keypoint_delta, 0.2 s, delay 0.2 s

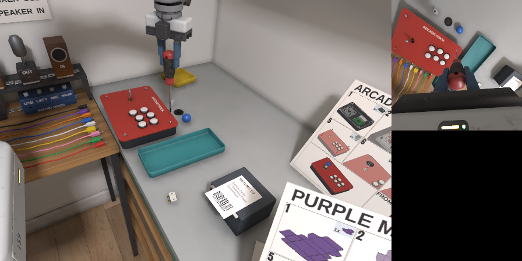R -57 289 649, 0 100 1, 93 0 -37, 31. Base. Camera 554, 4 63 77, 100 -6 0

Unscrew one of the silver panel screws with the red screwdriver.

R499536502510500497492500504 B500500500
